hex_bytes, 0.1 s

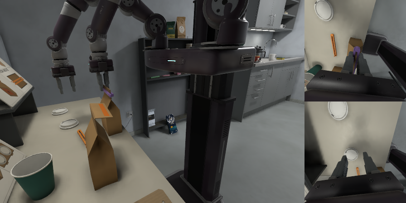R -442 180 725, 0 100 0, 77 0 64, 47. L -224 154 646, 1 100 -3, 86 1 50, 16. Base. Camera 1127, -1 33 94, 100 3 0

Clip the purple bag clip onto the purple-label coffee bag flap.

80080080080080080080C7F97FA7FF7F87FA7FFE92800800800
